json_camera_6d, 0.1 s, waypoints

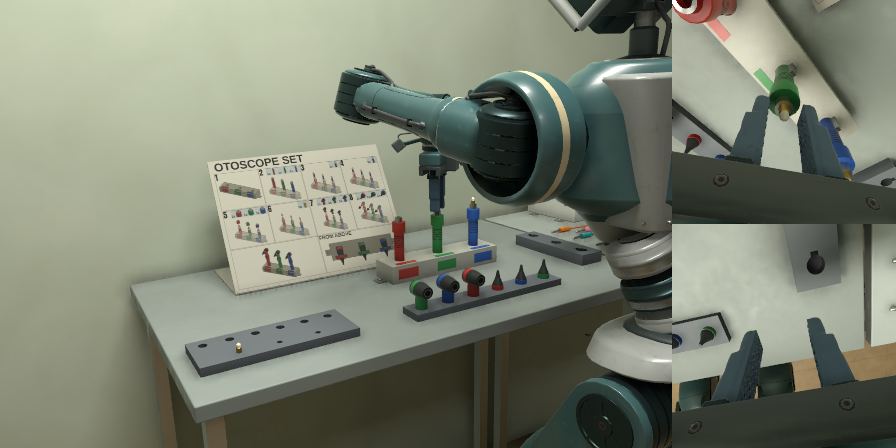R 519 -53 1310, 6 97 24, 89 -16 42, 40. L 223 -43 1345, 5 97 25, 43 -24 87, 26. Base. Camera 1248, -5 -97 -24
{"right": {"position": [0.519, -0.053, 1.310], "rotation": [-0.449, -0.195, 0.872, 0.892, -0.158, 0.423], "gripper": 0.040}, "left": {"position": [0.223, -0.043, 1.345], "rotation": [-0.900, -0.063, 0.430, 0.432, -0.243, 0.868], "gripper": 0.026}, "base": [0.000, 0.000, 0.000]}

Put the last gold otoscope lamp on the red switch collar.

{"right": {"position": [0.520, -0.053, 1.310], "rotation": [-0.440, -0.200, 0.875, 0.896, -0.159, 0.414], "gripper": 0.040}, "left": {"position": [0.222, -0.062, 1.340], "rotation": [-0.902, -0.063, 0.428, 0.430, -0.244, 0.869], "gripper": 0.026}, "base": [0.000, 0.000, 0.000]}
